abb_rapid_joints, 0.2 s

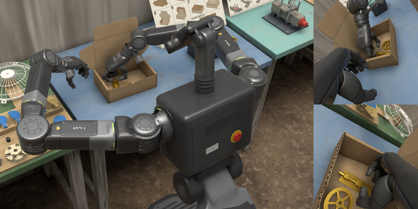R joints 103 17 -100 80 102 -45 -12, 557 61 35, 0 0 -100, 33 95 0, 14, tips 17 25 106, 17 66 108, 6 43 74, -10 40 65, -22 40 59. L joints 108 66 -88 98 125 -61 -43, 513 242 153, 7 -17 -98, -35 92 -18, 50, tips 15 -14 124, 21 -79 125, 4 -80 126, -12 -79 122, -27 -82 109. Torso joints 173. Base. Camera -655 684 1211, 59 -41 -69, -55 -84 3
T_ROB_R: MoveAbsJ [103.4,17.2,-100.4,80.5,101.7,-44.5,-11.8], vmax, fine, tool0;
T_ROB_R: g_MoveTo 14.1;
T_ROB_R: Set_thumb [17.3,25.5,106.5];
T_ROB_R: Set_index [17.3,65.6,108.2];
T_ROB_R: Set_middle [6.2,43.4,73.6];
T_ROB_R: Set_ring [-10.0,39.8,65.2];
T_ROB_R: Set_little [-21.8,39.8,58.7];
T_ROB_L: MoveAbsJ [107.9,66.3,-88.2,97.8,124.5,-61.2,-43.1], vmax, fine, tool0;
T_ROB_L: g_MoveTo 50.0;
T_ROB_L: Set_thumb [14.6,-14.3,124.4];
T_ROB_L: Set_index [20.7,-78.9,125.3];
T_ROB_L: Set_middle [4.0,-79.5,125.7];
T_ROB_L: Set_ring [-12.2,-79.4,121.7];
T_ROB_L: Set_little [-27.1,-81.8,108.8];
Set_torso [172.6];
Set_base [0.0,0.0,0.0];

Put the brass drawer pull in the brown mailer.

T_ROB_R: MoveAbsJ [107.9,17.4,-98.5,80.7,105.1,-48.4,-11.5], vmax, fine, tool0;
T_ROB_R: g_MoveTo 11.5;
T_ROB_R: Set_thumb [17.3,27.3,106.3];
T_ROB_R: Set_index [17.3,65.2,108.1];
T_ROB_R: Set_middle [6.1,43.4,74.2];
T_ROB_R: Set_ring [-10.1,40.4,65.4];
T_ROB_R: Set_little [-20.8,38.8,59.7];
T_ROB_L: MoveAbsJ [108.1,66.4,-88.1,97.8,124.5,-61.3,-43.0], vmax, fine, tool0;
T_ROB_L: g_MoveTo 50.2;
T_ROB_L: Set_thumb [14.8,-14.0,124.4];
T_ROB_L: Set_index [20.7,-79.0,125.9];
T_ROB_L: Set_middle [4.0,-79.6,125.7];
T_ROB_L: Set_ring [-12.1,-79.6,121.7];
T_ROB_L: Set_little [-27.2,-81.9,108.8];
Set_torso [171.4];
